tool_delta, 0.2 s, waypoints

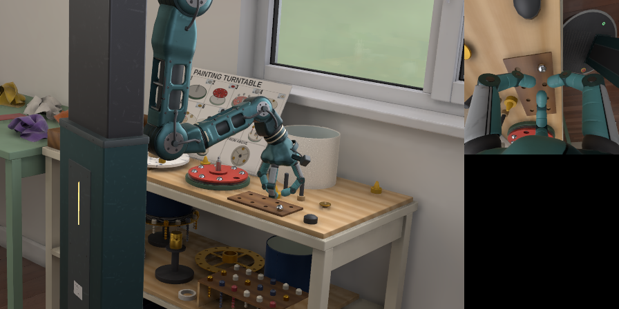R 152 613 1931, -1 100 1, -98 0 -19, 22, tips 0 -20 137, 17 10 137, -16 9 137. Base. Camera 1449, 1 25 97, 100 -6 0

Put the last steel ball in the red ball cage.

R512492511501501501500t500500500i500499500m500500500 B500500500
